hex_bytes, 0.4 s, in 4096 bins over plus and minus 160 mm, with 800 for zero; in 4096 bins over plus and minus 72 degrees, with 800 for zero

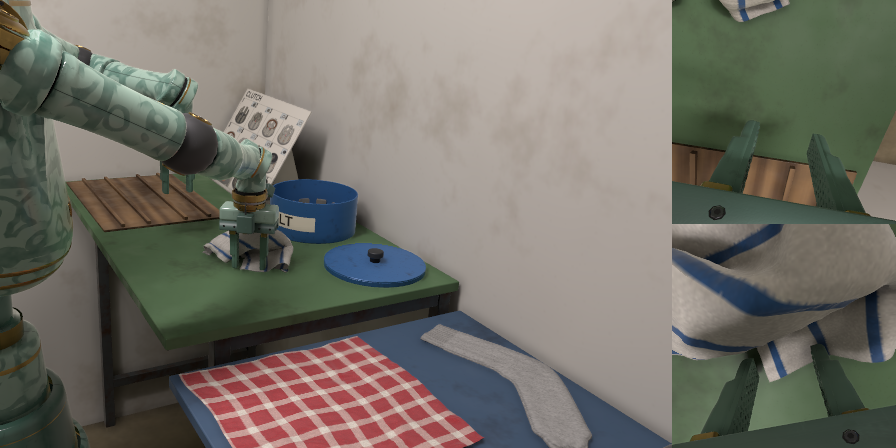R -142 521 1259, 2 100 0, 100 -2 -10, 46. L -321 415 1411, 0 100 -1, -87 0 -49, 42. Base. Camera 537, 2 32 95, 100 -7 0

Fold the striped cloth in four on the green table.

7FF7F982880080080095C8008008008008008009DE800800800
